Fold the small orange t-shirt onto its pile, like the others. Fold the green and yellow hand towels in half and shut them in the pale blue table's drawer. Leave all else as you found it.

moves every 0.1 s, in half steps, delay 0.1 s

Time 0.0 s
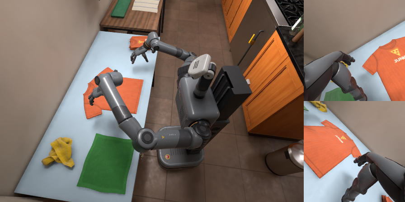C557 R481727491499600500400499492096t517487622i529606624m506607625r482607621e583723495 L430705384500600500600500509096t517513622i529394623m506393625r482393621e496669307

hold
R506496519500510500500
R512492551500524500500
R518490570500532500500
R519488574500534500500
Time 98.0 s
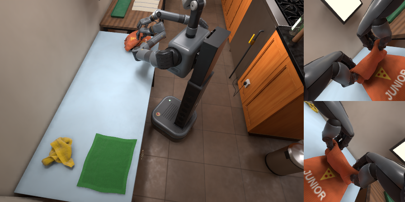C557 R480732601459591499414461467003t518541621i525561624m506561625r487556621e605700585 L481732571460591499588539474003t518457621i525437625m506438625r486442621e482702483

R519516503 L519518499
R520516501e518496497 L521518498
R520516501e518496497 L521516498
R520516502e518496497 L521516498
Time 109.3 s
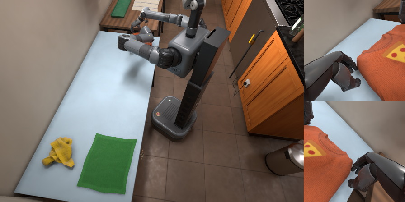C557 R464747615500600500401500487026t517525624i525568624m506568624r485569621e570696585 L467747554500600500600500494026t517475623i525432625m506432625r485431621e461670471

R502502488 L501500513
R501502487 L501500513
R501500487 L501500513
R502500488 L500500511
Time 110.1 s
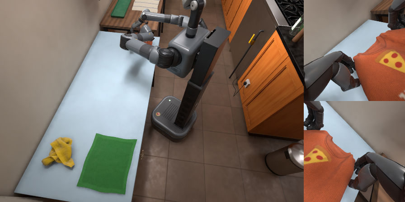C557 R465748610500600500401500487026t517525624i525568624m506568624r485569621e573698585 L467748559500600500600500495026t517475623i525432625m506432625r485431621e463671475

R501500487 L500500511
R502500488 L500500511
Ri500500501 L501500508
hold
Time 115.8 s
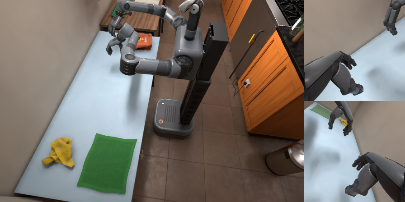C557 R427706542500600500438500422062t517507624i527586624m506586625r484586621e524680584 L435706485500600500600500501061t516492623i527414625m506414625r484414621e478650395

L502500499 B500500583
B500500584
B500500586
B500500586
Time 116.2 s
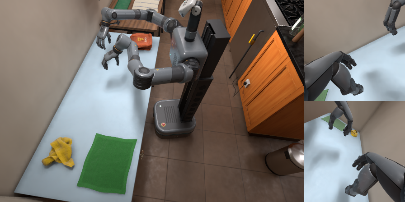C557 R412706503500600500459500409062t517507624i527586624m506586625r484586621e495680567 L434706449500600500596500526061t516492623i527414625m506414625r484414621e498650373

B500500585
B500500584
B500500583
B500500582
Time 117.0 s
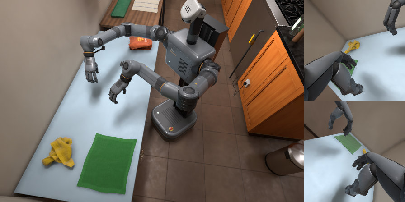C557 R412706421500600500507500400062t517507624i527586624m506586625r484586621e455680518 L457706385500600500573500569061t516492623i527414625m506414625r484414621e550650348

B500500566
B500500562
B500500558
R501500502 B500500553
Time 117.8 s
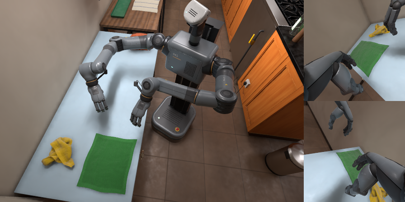C557 R434706372500600500539500408062t517507624i527586624m506586625r484586621e444680477 L488706352500600500547500588061t516492623i527414625m506414625r484414621e588650346

R499500503500502500500 B500500524
B500500517
R499500503 L497498503 B500500511
hold
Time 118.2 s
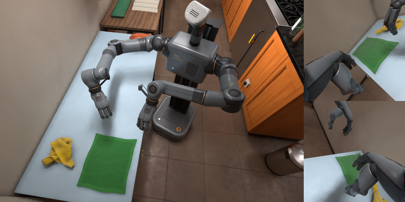C557 R439706364500600500543500410062t517507624i527586624m506586625r484586621e443680470 L494706347500600500542500591061t516492623i527414625m506414625r484414621e594650347

B507500501
L500500500 B520500500
B535500500
B545500500
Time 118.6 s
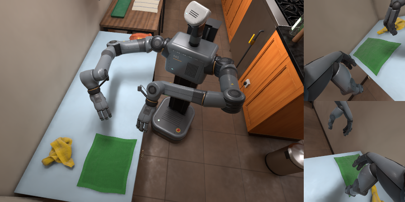C557 R436705358500600499543499410062t517507624i527586624m506586625r484586621e439680463 L491705342500600499541501591061t516492623i527414625m506414625r484414621e590650340

B548500500
B544500500
B532500500
B516500500
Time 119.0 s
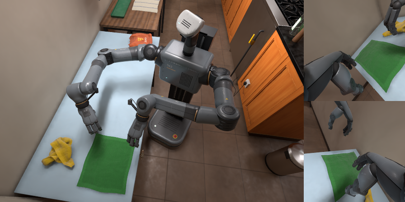C557 R425707340500600500543500410062t517507624i527586624m506586625r484586621e430680446 L481706323501600500541499591061t516492623i527414625m506414625r484414621e581650324

hold
hold
hold
hold
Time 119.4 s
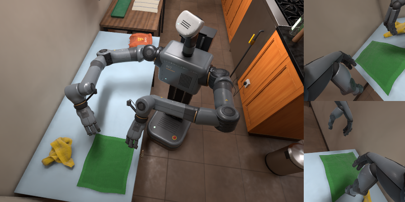C557 R426706341500600499543500410062t517507624i527586624m506586625r484586621e429680446 L481705324500600500541500591061t516492623i527414625m506414625r484414621e581650324

hold
hold
hold
hold
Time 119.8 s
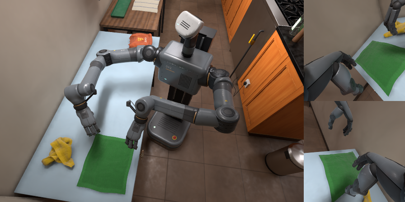C557 R426706340500600500543500410062t517507624i527586624m506586625r484586621e429680446 L481706323500600500541500591061t516492623i527414625m506414625r484414621e581650324

R500506500 L500504500
R499520498e500518500 L499520498e500518500
R500534500e500534500 L500536500e500536500
R500546500e500544500 L500546500e500544500
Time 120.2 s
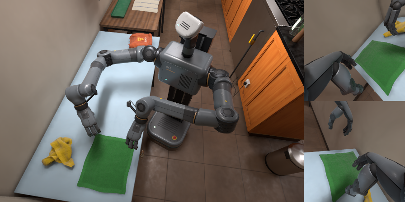C557 R426711340500600500543500410062t517507624i527586624m506586625r484586621e429684446 L481710323500600500541500591061t516492623i527414625m506414625r484414621e581654323

R500550500e501546502 L500548500e500546500
R500548500e500546500 L500548500e500546500
R500546500e500546500 L500548500e500546500
R500542500e500544500 L500544500e500544500
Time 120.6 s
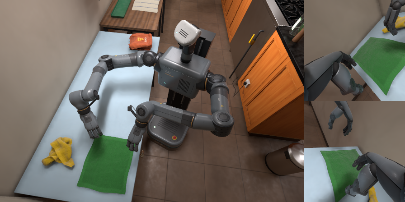C557 R426721340500600500543500410062t517507624i527586624m506586625r484586621e429694446 L481721323500600500541500591061t516492623i527414625m506414625r484414621e581664323

R500540500e500542500 L501542502e500544500
R500540500e500542500 L501540502e500542500
R501536502e500540500 L500534500e500538500
R503522501e499530498 L500522500e503528501
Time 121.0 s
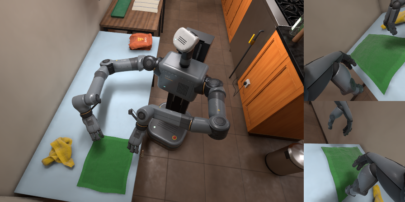C557 R426731340500600500543500410062t517507624i527586624m506586625r484586621e429703446 L481730323500600500541500591061t516492623i527414625m506414625r484414621e581673323

hold
R500500500
hold
hold
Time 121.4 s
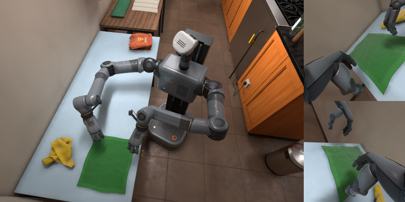C557 R426731340500600500543500410062t517507624i527586624m506586625r484586621e429705446 L481731324500600500541500591061t516492623i527414625m506414625r484414621e581675324

hold
L510504494500514500500
L519506488500528500500i500501500m500501500
L524506484500534500500
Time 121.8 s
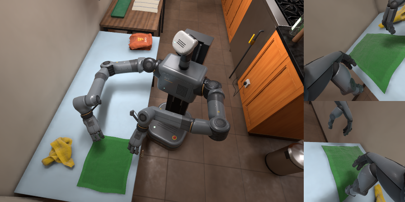C557 R426731340500600500543500410062t517507624i527586624m506586625r484586621e429705446 L483732322500600500553500585061t516492623i527415625m506414625r484414621e585675323

L521506483500534500500t500499500r500501500
L520508485501534502500
L520508485501532502500
L522508485500532500500m500501500
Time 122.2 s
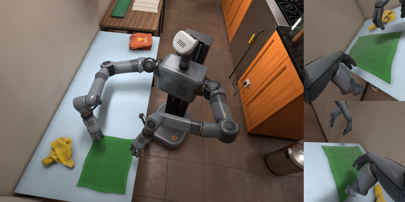C557 R426731340500600500543500410062t517507624i527586624m506586625r484586621e429705446 L487733319500600500571500571060t516492623i527415625m506415625r484415621e596677321

L522508485500534500500i500501500r500501500
L520508485502534499500t500499500e536498503
L520506485500532500500r500501500
L520506485500532500500t501495500i500502500m500502499
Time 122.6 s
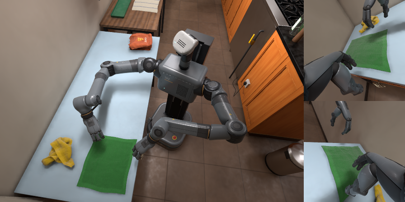C557 R426731340500600500543500410062t517507624i527586624m506586625r484586621e429704446 L492734315500600499586500550059t516491623i527416625m506416625r484416621e604678322

L522508485500534500500t500498500m500501500r500501500
L522508485500534500500t500496500i500503500m500502500
L520508485502532499500t500499500i500501500m500500501r500502500
L520506485500532500500t500501500m500501500
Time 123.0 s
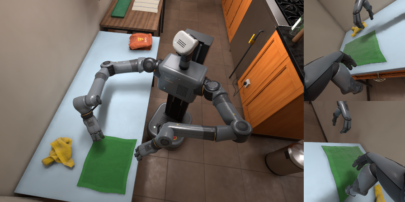C557 R426731340500600500543500410062t517507624i527586624m506586625r484586621e429705446 L496736312500600500596500527053t517488623i527418625m506417625r484417621e610678323

L520508485500534500500t500501500
L522508485500534500500
L520506485500532500500m500501500
L520508485500534500500e504504500
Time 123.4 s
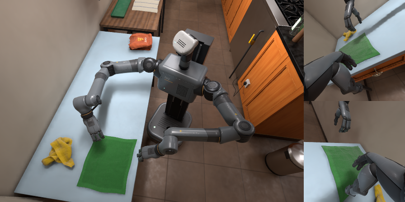C557 R426731340500600500543500410062t517507624i527586624m506586625r484586621e429705446 L501738309500600500600500502054t517488623i527418625m506418625r484418621e613680323

L520508485500534500500t500499500i500501500r500501499
L522506485500534500500
L521510487501530502500r500501500
L516524496501518513500
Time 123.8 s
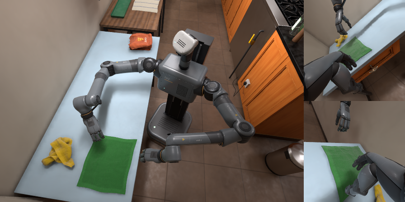C557 R426731340500600500543500410062t517507624i527586624m506586625r484586621e429705446 L505740306498600500597503476053t517488623i527419625m506418625r484419621e614683323

L512538508503504524500
L510542513506498532500
L510544515506496532500
L510546515506496532500
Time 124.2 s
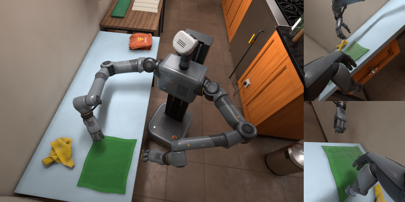C557 R426731340500600500543500410062t517507624i527586624m506586625r484586621e429705446 L507748308478597504595523477052t517488623i527419625m506418625r484419621e623690325

L508546514506496532500
L508546514506496532500
L510546515506496532500e529558518
L509546516506496532500
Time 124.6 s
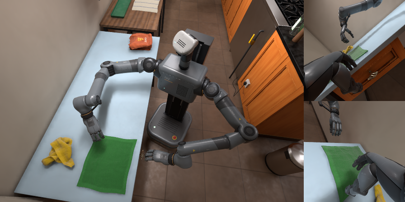C557 R426731340500600500543500410062t517507624i527586624m506586625r484586621e429705446 L508758311455589508587546481052t517488623i527419625m506419625r484419621e631701328

L508546514506498532500
L508548514506498530500
L507548517504496531500
L507548517505496533500e508622568
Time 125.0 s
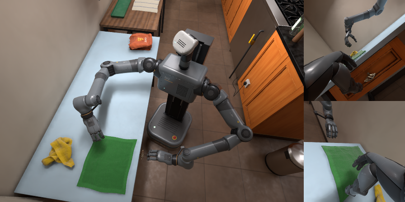C557 R426731340500600500543500410062t517507624i527586624m506586625r484586621e429705446 L509769315432573510572568486052t517488623i527419625m506419625r484419621e635723337

L509548516506498532500e498626581
L510550513506496532500e484616584
L508550514506496532500e472604585
L506548515506496532500e458590584
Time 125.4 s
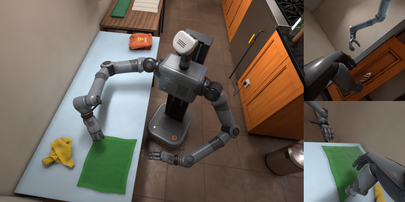C557 R426731340500600500543500410062t517507624i527586624m506586625r484586621e429705446 L510777318418556511556583491052t517488623i527419625m506419625r484419621e633748355

L506546515506496530500e453572575
L504528509503498518500e468540543
L500510504
hold
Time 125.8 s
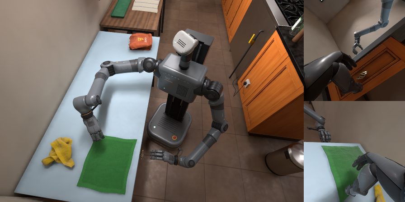C557 R426731340500600500543500410062t517507624i527586624m506586625r484586621e429705446 L511783320411544511543590494052t517488623i527419625m506419625r484419621e626758365

hold
L483504500500500504500
L465508499502500510500
L459510499503500512500
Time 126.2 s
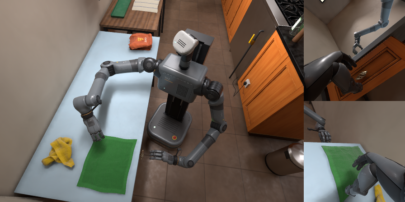C557 R426731340500600500543500410062t517507624i527586624m506586625r484586621e429705446 L507784320409540511540592495052t517488623i527419625m506419625r484419621e621760365

L459510499501500513500
L459510499501500513500
L461508499502500510500t500499500e443514508
L468504500500500506500i500501500m500501500
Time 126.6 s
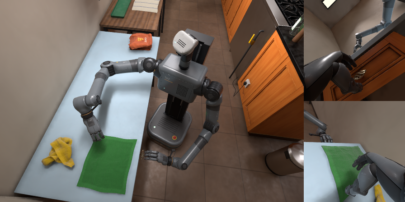C557 R426731340500600500543500410062t517507624i527586624m506586625r484586621e429704446 L498786319406532512531595496052t517488623i527419625m506419625r484419621e609763366

L476502503r500501500
L482500503t500496500i500503500m500501500
L482498503t500499500i500501500m500502500r500502500
L479498502t500496500i500502500
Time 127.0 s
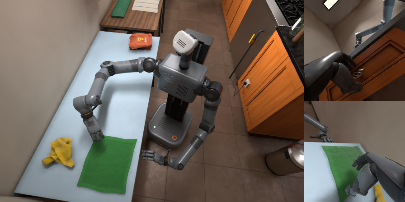C557 R426731340500600500543500410062t517507624i527586624m506586625r484586621e429704446 L493786320406531512530595496048t517485623i526421625m506420625r484420621e605764366

L479500502t500501500i500501500m500501500
L482502503t500500501m500501500
L484500502t500501500
L489498500
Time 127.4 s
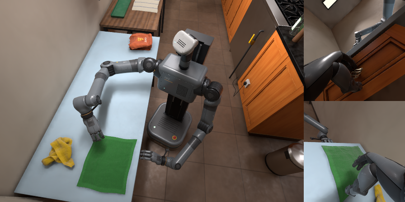C557 R426731340500600500543500410062t517507624i527586624m506586625r484586621e429704446 L489786321406531512530595496047t517485624i526423624m506421625r485421621e602764366

L494500500
Li500498501
Li500497501
Lt500497500i500501500m500503500r500503500
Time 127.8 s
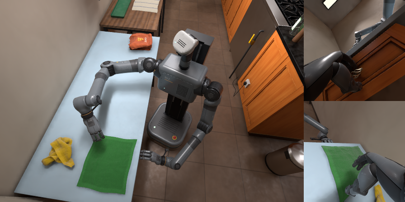C557 R426731340500600500544500410062t517507624i527586624m506586625r484586621e429704446 L489786321405530512530595496045t517485624i526424625m506422624r485421621e601764366

R499500503 Li500501500m500501500r500505500
R500500500 L498498501t501491499i500505499m500502499r501508500
L502500499t501483497i499509498m500504499
R500500500 Lt501482496i499510498m500505499r500505500
